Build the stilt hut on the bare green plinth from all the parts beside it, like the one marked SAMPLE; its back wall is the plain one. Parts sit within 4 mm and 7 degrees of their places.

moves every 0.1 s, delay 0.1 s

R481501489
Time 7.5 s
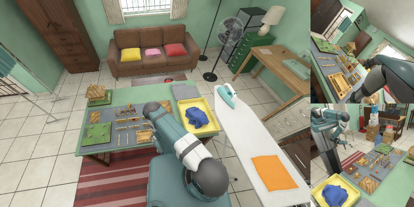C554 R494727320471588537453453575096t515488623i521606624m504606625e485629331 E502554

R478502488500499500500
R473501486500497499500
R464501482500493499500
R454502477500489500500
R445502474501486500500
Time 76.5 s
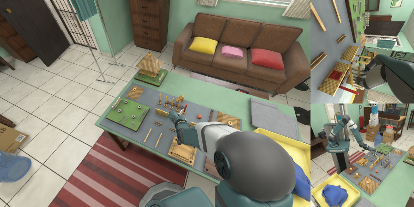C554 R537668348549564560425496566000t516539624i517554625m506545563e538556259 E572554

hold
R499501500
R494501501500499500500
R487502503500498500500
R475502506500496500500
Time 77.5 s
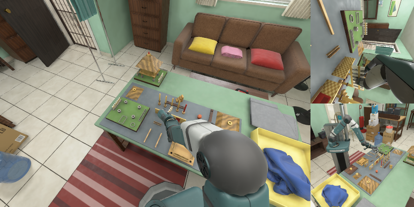C554 R518669352541563566418494556000t516539624i517554625m506545563e530559261 E572554

R443506511501491502500
R444509511501492502500
R446513511501492502500
R449517509501493501500
R459521507501494501500
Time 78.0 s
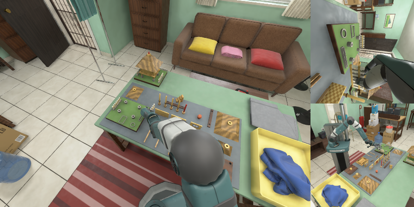C554 R490672359529563572410491544000t516539624i517554625m506545563e519567265 E572554

R471523504500496501500
R484520502
R493515500
R498509499
R499505499
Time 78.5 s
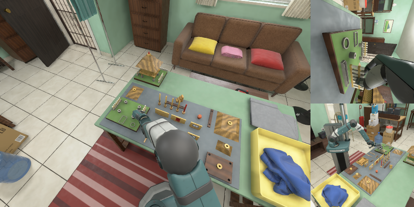C554 R477682361524563573408490538000t516539624i517554625m506545563e512576269 E572554

R499503500
hold
hold
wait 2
R500502500501500501500
R500503500
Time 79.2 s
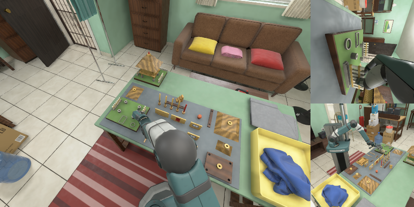C554 R477683361524563574408490538000t516539624i517554625m506545563e512577269 E572554

R500505499500500501500
R500506500
R500507500500500501500
R500507500
R500507500
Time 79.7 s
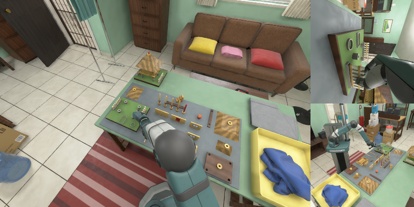C554 R477685361523563574408489539000t516539624i517554625m506545563e511579270 E572554

R500506500500500500500
R499505500
R499504500
hold
R500502500
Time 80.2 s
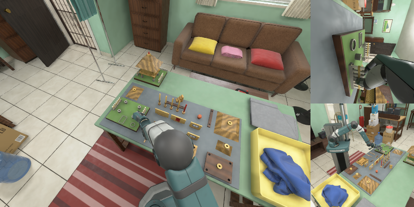C554 R477687361523563574409488539000t516539624i517554625m506545563e511581271 E572554

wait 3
Rt501508498i501493498
Rt500503499i500498499
Rt500499500i500501500
Rt501496500i500503500
Rt501495500i500504500
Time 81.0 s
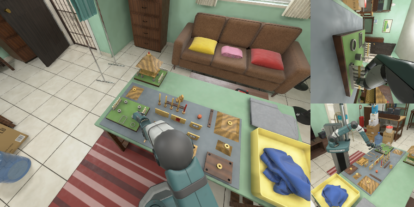C554 R477687361523563574409488539000t515538624i516556626m506545563e511581271 E572554

Rt500491500i499508500m500499505
Rt500494500
Ri499504500m500499508
Rt500499500
Rm500501504
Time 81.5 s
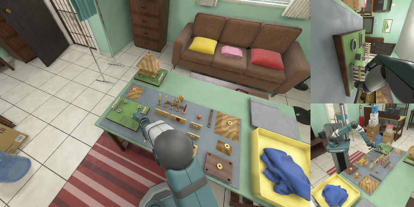C554 R477687361523563574409488539009t515530624i516564626m507543568e511581271 E572554

R500500500m500500502
R500495500m500500502
R500489501m500500502
R502478502499501501500
R504470504497503503500t500496500i500504500
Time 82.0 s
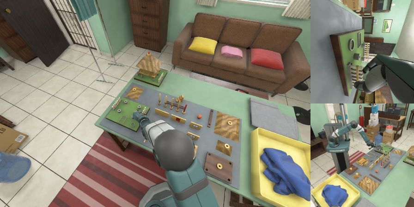C554 R477685361523563574409488539009t515529624i515564626m507543573e511579270 E572554

R508468508494505505500
R511474512492508507500t500497500i500503500
R515482515491510508500
R517487517490511510500
R517489518489512510500
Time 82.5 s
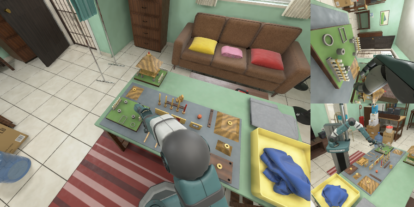C554 R481671365524573564415484550015t515526624i515568626m507544574e516570266 E572554

R517490518489513510500
R517491518490513510500
R518491518490513510500
R518491517491513510500
R518490517491513510500
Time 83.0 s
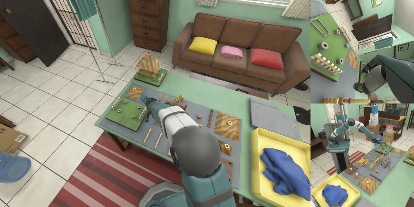C554 R490666373521587544431482570015t515526624i515568626m507544574e521569268 E572554

R518491517491513510500
R518491518491514510500
R518492517491514510500
R518491517491514509500
R518491517492514509500
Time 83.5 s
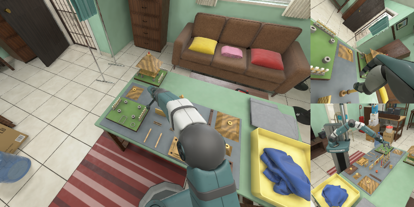C554 R499661381513596524454484587015t515526624i515568626m507544574e526572271 E572554

R518492517492514509500
R517493516493514508500
R515495514494512507500
R512502511495509506500
R508510507497507504500
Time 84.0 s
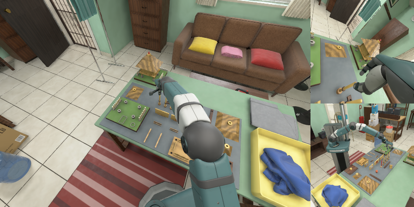C554 R507657389501600508480493598015t515526624i515568626m507544574e530580276 E572554

R504514504
R502513502
R500509500
R500505500500500500500
hold
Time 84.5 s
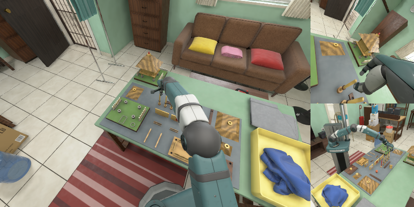C554 R509662391499600506485494599015t515526624i515568626m507544574e530583278 E572554

R500502500
hold
hold
R500505500
R500509499
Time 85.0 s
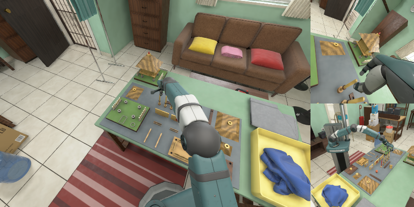C554 R509663391499600506485494599015t515526624i515568626m507544574e530583278 E572554

R500515499
R500518500
R500516501
R500511501
R500506500
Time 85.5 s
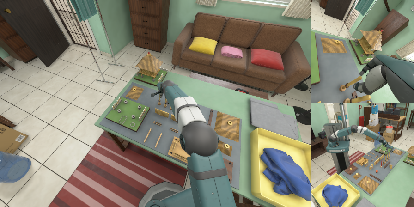C554 R509669391499600506485494599015t515526624i515568626m507544574e530586279 E572554

hold
hold
R499501500t500506500i500495500
hold
Ri500494500
Rt500504500i500494500
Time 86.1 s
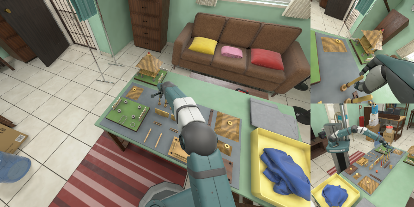C554 R509670391499600506485494599009t515530624i515564626m507544574e530587279 E572554

Rt500504500i501494500
Rt500504500i501494500
Rt500504500i501494500
hold
Rt500504499i500495498
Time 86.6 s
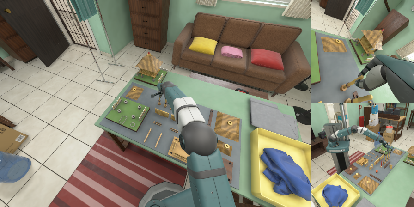C554 R509670391499600506485494599001t515534625i516557626m507544574e530587279 E572554

Rt500508497i501492496m500500498
R500502500t501511496i502490496m500500497
Rm500500497
Rt501511497i502490497m500500497
Rt501510497i501489496m500500497
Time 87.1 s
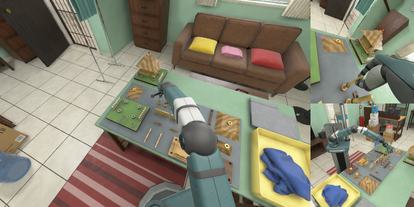C554 R509670391499600506485494599000t515536624i517556626m507544571e530587279 E572554

Rm500500497
hold
Rm500500497
R500498500
R500494500
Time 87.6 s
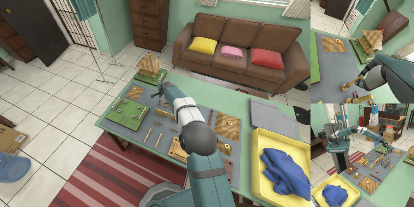C554 R509670391499600506485494599000t515536624i516556626m507544566e530587279 E572554

R499485501m500500497
R498475502
R496464505
R493457509500499500500
R490457512
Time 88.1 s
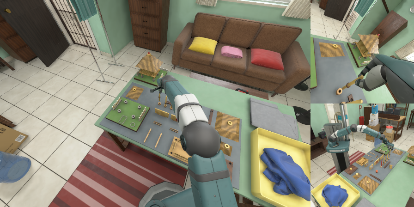C554 R507655393499600506484494599000t515536624i516556626m507544563e530583278 E572554

R490462512499499500500
R492472509
R495482506500499500500
R498490503
hold
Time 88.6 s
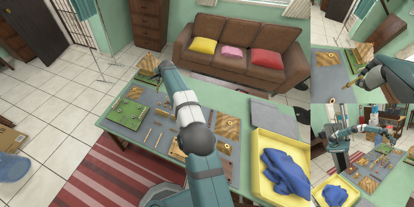C554 R504642397499600505483495598000t515536624i516556626m507544563e528587279 E572554

hold
hold
R499501500 B499500497
B495500488
B490500474
R501501500 B484500462
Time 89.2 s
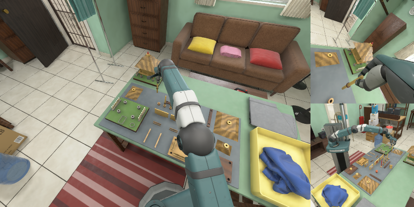C554 R504641397499600505483495598000t515536624i516556626m507544563e528587279 E572554

R501501500 B480501453
R501501500 B475501445
B473501438
R500501499500500500500 B470501432
R501501499 B468502428
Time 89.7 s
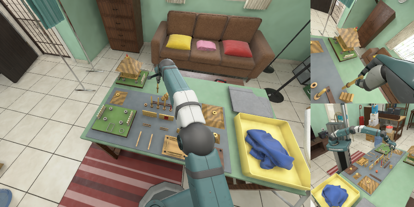C554 R504641397499600505483495598000t515536624i516556626m507544563e529588279 E572554

B469502431
B472502434
B475501441
B479501449
R499501500 B483501459
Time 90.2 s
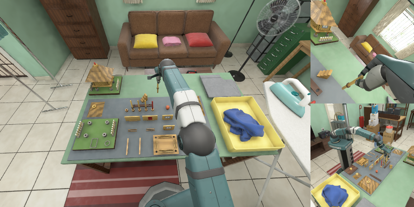C554 R505641397499600505483495598000t515536624i516556626m507544563e529587279 E572554

B487500469
R500501500 B492500482
R498501499 B497500495
B496500509
B490500523
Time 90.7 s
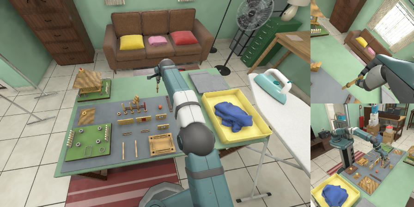C554 R504641397499600505483495598000t515536624i516556626m507544563e529587279 E572554

R498501500 B483499540
B477499557
R497501499 B471498570
B468498579
B466497585
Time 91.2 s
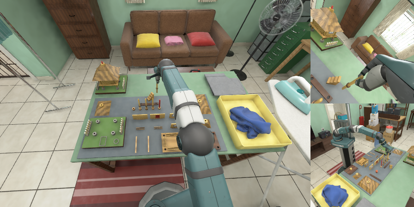C555 R503642397499600505483495598000t515536624i516556626m507544563e528588279 E571554

B466497586
R500501500 B466497582
B469497575
B473497565
R501500499 B479498552
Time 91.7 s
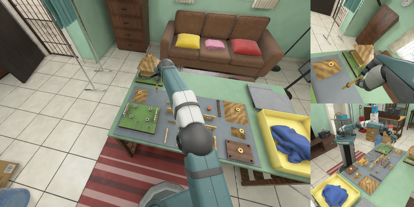C554 R503641397499600505483495598000t515536624i516556626m507544563e528588279 E572554

R503500499 B485498536
B492499519
R502501500
R503501500
hold
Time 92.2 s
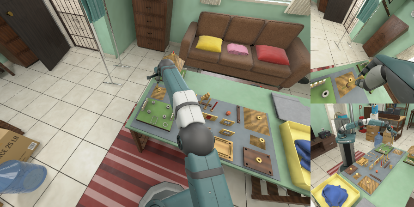C554 R504641397499600505483495598000t515536624i516556626m507544563e529587279 E572554

R499501499
hold
hold
hold
hold
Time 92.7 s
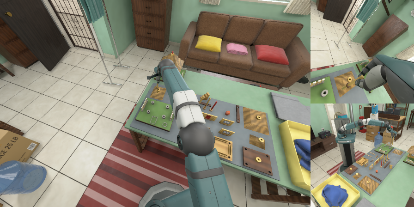C554 R504641397499600505483495598000t515536624i516556626m507544563e528587279 E572554

R500502499
R498505497
R495510495500499500500
R489519490500498500500
R485528486501498500500
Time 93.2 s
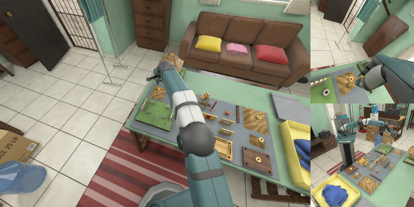C554 R503644396499600505482495598000t515536624i516556626m507544563e528586279 E572554

R483531484501497500500
R484528485
R490522490500499500500
R496515496
R499509499500500500500
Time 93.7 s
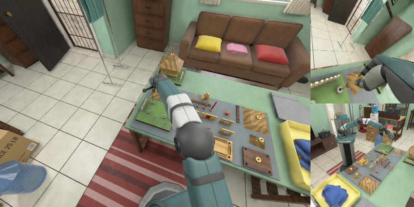C554 R496657389498600506479494597000t515536624i516556626m507544563e525582276 E572554

hold
R499502499
hold
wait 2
R500501500
R499503499
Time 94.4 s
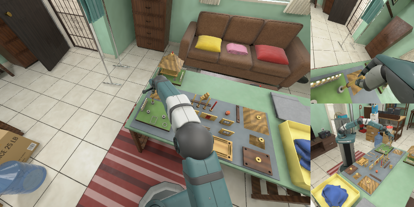C554 R496659389498600506479494597000t515536624i516556626m507544563e525583276 E572554

R499504499
R499505499
R500505499
R500506499
R500505500
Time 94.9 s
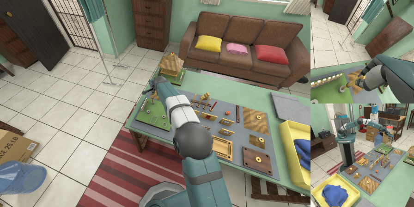C554 R495660389498600506478494597000t515536624i516556626m507544563e525583277 E572554

hold
R500502500
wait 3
R500504500
R500507500t503510497m500501499
R500509499
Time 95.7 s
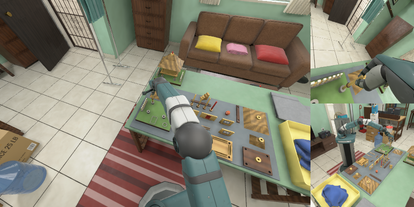C554 R495662389498600506478494597000t515536624i516556626m507544563e525584277 E572554

R500509499
R500507499
R500505500t500508498i501493498
Rt500503499i501497499
Rt500499500i500501500
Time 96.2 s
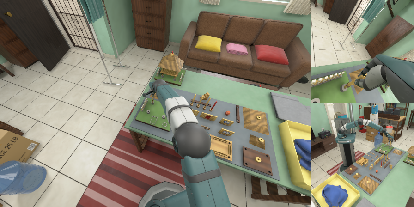C554 R495665389498600506478494597000t517536624i516556626m507545562e525585278 E572554

Rt500497500i500503500
Rt500495500i499505500
Rt499491500i499510500m500499505
Rt499494500i499508500m500499504
Rt499497500m499499508
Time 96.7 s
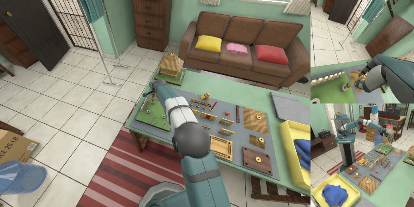C554 R495665389498600506478494597008t516530625i516562626m507545563e525585278 E572554

Rm499500505
Rm500501504
Rm500500502
R500496500m500500502
R501489500m500500502
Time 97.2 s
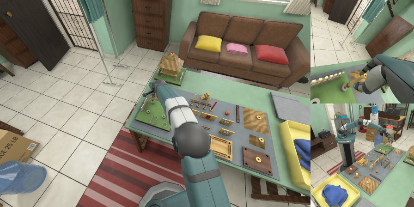C554 R495665389498600506478494597014t515527625i515567626m506544571e525585278 E572554

R504478500m500500502
R510472499500501500500t500499500i500501500m500500502
R521474499500503500500
R532480500500504500500
R543491501500506500500
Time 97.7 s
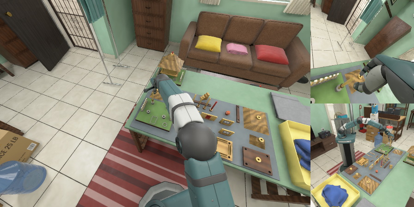C554 R500655389498600506480493598014t515526625i515568626m506544574e527579275 E572554

R550499500500507500500
R555504500499508500500
R556504500499508500500
R555504500500508500500
R555504500500508500500
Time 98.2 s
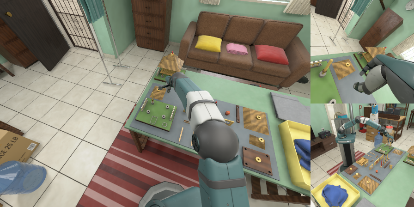C554 R524653389499600506493494600015t515526625i515568626m506544574e537575274 E572554

R555504500500508500500
R556505500500508500500
R556505500500508500500
R555505500500508500500
R552504500500507500500
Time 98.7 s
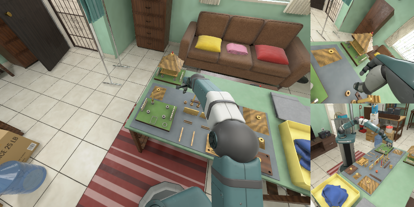C554 R552655389500600506508494600015t515526625i515568626m506544574e547575274 E572554

R547505500500506500500
R535510499500505500500
R524516500500503500500
R512516500
R505514499
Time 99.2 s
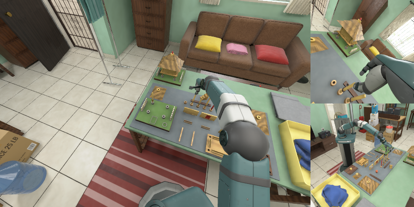C554 R572659389501600506518494598015t515526625i515568626m506544574e555579276 E571554

R501508499500500500500
R501505500
hold
hold
hold
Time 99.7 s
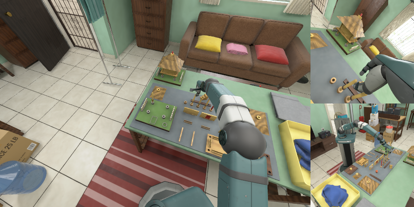C554 R573663389501600505518495598015t515526625i515568626m506544574e556581276 E572554

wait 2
R499504499
R499509498
R499515499
R500518499
R500516500
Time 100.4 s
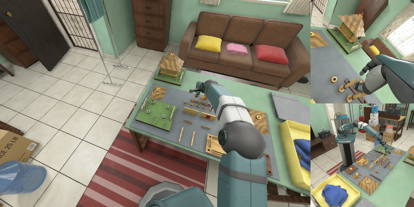C554 R573666389501600505518494598015t515526625i515568626m506544574e556582277 E572554

R500511500
hold
hold
hold
Rt500506500i500494500
hold
